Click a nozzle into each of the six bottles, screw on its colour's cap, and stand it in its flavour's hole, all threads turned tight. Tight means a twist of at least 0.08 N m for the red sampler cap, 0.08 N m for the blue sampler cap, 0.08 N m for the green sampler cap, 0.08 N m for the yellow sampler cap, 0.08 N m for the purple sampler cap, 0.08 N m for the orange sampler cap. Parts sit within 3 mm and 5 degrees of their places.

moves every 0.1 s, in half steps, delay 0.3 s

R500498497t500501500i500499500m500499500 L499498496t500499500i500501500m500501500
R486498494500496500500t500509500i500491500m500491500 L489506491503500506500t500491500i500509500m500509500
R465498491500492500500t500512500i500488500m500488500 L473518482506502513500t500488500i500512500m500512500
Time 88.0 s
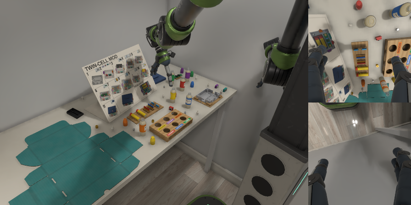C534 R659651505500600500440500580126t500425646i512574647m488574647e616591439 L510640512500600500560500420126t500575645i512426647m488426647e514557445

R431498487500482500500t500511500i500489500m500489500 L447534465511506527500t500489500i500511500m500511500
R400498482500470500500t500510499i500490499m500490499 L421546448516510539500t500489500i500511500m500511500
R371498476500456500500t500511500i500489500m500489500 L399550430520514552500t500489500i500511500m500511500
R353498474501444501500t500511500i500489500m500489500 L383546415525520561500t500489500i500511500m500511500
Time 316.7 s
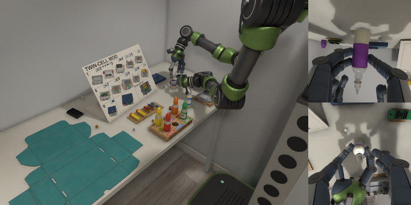C534 R534652555501600504569496572069t500453650i512535651m488543649e614610514 L533668554460543581410500456024t500522646i512481646m488480646e573617434

Rt500492499i500513499m500507500
Rt500492498i500513498m500505500
R499504499499504501500t500491497i500520495m500511499
R499532501494520503500t500493498i500516496m500511499
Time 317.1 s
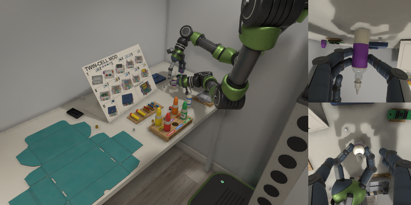C534 R534652555501600504569496572100t500436648i512550652m488556648e614610514 L533668554460543581410500456024t500522646i512481646m488480646e573617434

R496568504491536502500t500496499m500511498
R497596503491536502500m500507499
R497606503
R500588500
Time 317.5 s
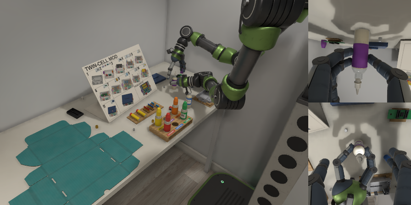C534 R533653555501600504571497571125t500426646i512569648m488567648e614610514 L533668554460543581410500456024t500522646i512481646m488480646e573617434

R501564499
R501538499
R501526499
R503518500
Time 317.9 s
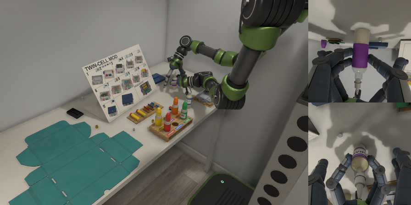C534 R533668555500600499581500559126t500425645i512573647m488574647e616611514 L534668554460543581410500456024t500522646i512481646m488480646e573617434

R503516500
hold
hold
hold
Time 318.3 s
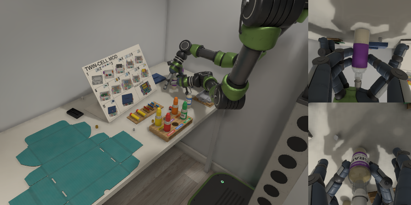C534 R533673555500600500581500559126t500425645i512573647m488574647e616611514 L534668554460543581410500456024t500522646i512481646m488480646e573617434

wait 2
R504518496
R506526497
R506530497
R507532496
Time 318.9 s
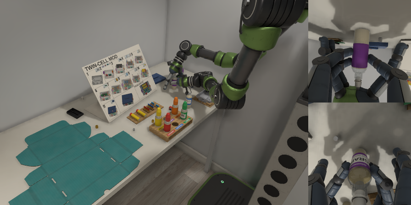C534 R533673556499600500581500559126t500425645i512573647m488574647e616611514 L534668554460543581410500456025t500522646i512480646m488480646e573617435

hold
hold
hold
R504508496t500504500i500496500m500496500
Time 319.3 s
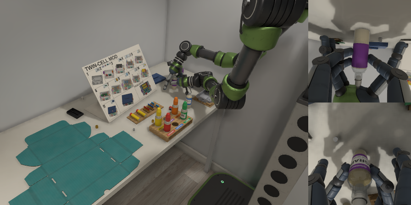C534 R532674556499600501581501559126t500425645i512573647m488574647e616611514 L534668554460543581410500456025t500522646i512480646m488480646e573617435

R503488497t500512500i500489500m500488500
R503454497t500512500i500489500
R501420499t500511499i500490499m500490499 L501496499
R501402499t500511499i500490499m500490499 L501480499
R504404502t500511500i500489500m500489500 L503464497
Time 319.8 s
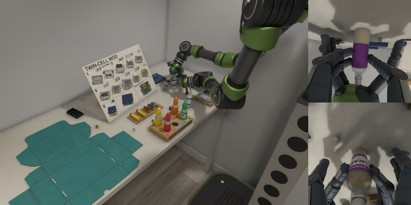C534 R533674556499600500581501559122t500430646i512568647m488569647e616611514 L534668554460543581410500456025t500522646i512480646m488480646e573617435

R513416529503506497500t500513500i500488500m500488500 L501462499
R522428563507514496500t500513500i500488500m500488500
R534456604512524495500t500512500i500488500m500488500
R543486631515534492500t500512500i500488500m500488500
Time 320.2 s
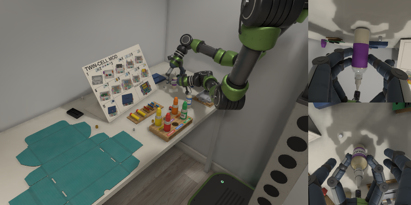C534 R533662556500600500581500559093t500445645i512555647m488555647e616611514 L533666554460544581410500456025t500522646i512480646m488480646e573618434

R549510650519542491500t500512500i500488500m500488500
R552522656523548490500t500512500i500488500m500488500
R553528657525550489500t500511500i500488500m500488500
R552530656526550490500t500511498i500492499m500491499
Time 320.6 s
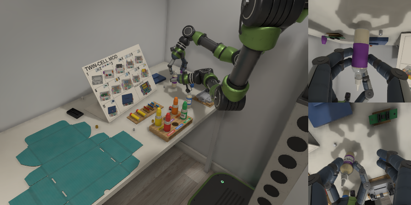C534 R537654568502600504586496551064t500459645i512541647m488541647e615610518 L533663554460544581410500456025t500522646i512480646m488480646e573618433

R549530644522544491500t500502500i500497500m500497500
R543532628519534494500t500508498i500494498m500494498 L500498497
R533534597513522496500t500519493i500484495m500484495
R522536563509512498500t500504499i500496499m500496499
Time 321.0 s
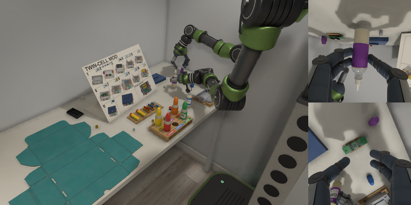C534 R545658593510599514596486526037t500473645i512527647m488527647e615606526 L534663554460543581410500456025t500522646i512480646m488480646e573618433

R514528533t500493503i500504502m500504502
hold
hold
hold
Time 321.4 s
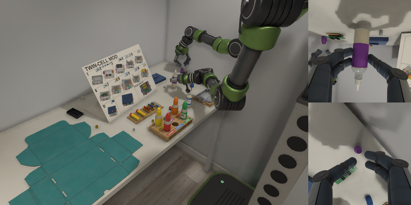C534 R551664610516597519598482510013t500487641i512517643m488517644e613601534 L534663554460544581410500456025t500522646i512480646m488480646e573618433

hold
R497506497
R496516496
R494528497
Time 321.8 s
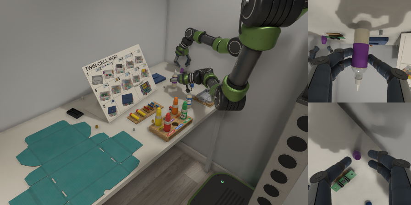C534 R551666613516597520598482509033t500475646i512525647m488525647e613600535 L534663554460543581410500456025t500522646i512480646m488480646e573618433

R494536497
R497542497
R499544496
R502538496
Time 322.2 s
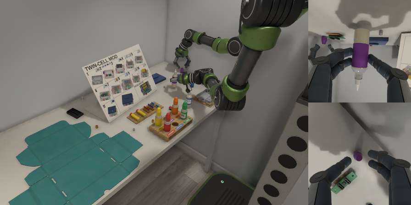C534 R551669612516597520598482509033t500475646i512525647m488525647e613600535 L534663554460543581410500456025t500522646i512480646m488480646e573618433

R500530497
hold
hold
hold
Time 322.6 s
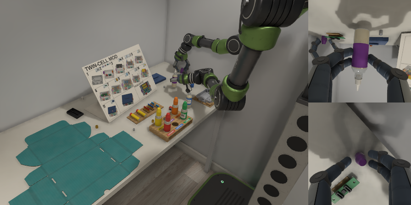C534 R550675612516597520598482509033t500475646i512525647m488525647e611599536 L534663554460543581410500456025t500522646i512480646m488480646e573618433

Rt500498500
R503502497
Rt500497500
Rt500503500i500496500m500496500
R503502497501502499500t500510501i500489500m500489500
Rt500504499i500496499m500496499
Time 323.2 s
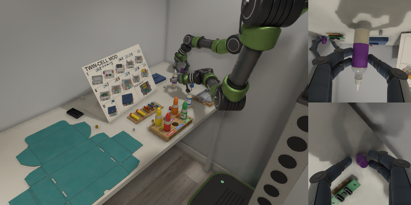C534 R550676613516597520598482509032t500476645i512525647m488525647e611598537 L534663554460543581410500456025t500522646i512480646m488480646e573618433

R502502496501504499500t500512496i500490497m500490497
R502500496500504500500t500519491i500485494m500484494
R500498497500502500500t500517493m500486495
Rt500511496i500490497m500490497
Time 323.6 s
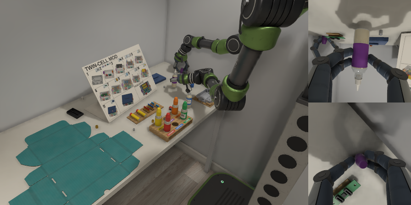C534 R550677613516597520598482508019t500482645i512518646m488518646e611598537 L533663554460543581410500456025t500522646i512480646m488480646e573618433

Rm500490497
R500492497
R500468497t500511496
R500444497500496500500
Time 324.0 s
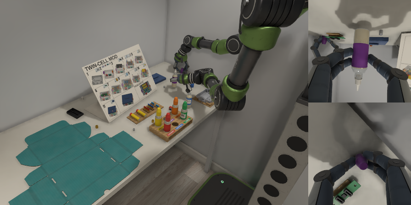C534 R550677612516597520598482507013t500485643i512515645m488516645e611598537 L534663554460543581410500456025t500522646i512480646m488480646e573618433

R503444497
hold
Lt500484494i500513496
R500492497
